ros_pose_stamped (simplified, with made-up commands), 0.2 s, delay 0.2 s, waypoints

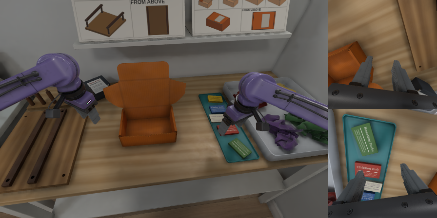R 465 -310 925, 8 1 -100, -34 94 -1, 76. L 531 208 985, 11 -1 -99, 56 83 5, 43. Base. Head -7 46. Camera 130 -10 1405, 69 -8 -72, -12 -99 0
right_pose: {position: {x: 0.4652, y: -0.3102, z: 0.9249}, orientation: {x: -0.173, y: 0.984, z: 0.000, w: 0.040}}
right_gripper: {position: 0.0759}
left_pose: {position: {x: 0.5305, y: 0.2082, z: 0.9850}, orientation: {x: 0.293, y: 0.955, z: 0.009, w: 0.054}}
left_gripper: {position: 0.0427}
base: {forward: 0.0000, left: 0.0000, turn_left: 0.000}
head: {pan: -0.122, tilt: 0.798}

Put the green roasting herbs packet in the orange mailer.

right_pose: {position: {x: 0.4378, y: -0.3616, z: 0.9082}, orientation: {x: -0.207, y: 0.978, z: 0.002, w: 0.004}}
left_pose: {position: {x: 0.5299, y: 0.2085, z: 0.9870}, orientation: {x: 0.307, y: 0.951, z: 0.011, w: 0.045}}
base: {forward: 0.0010, left: 0.0000, turn_left: 0.000}
head: {pan: -0.124, tilt: 0.798}
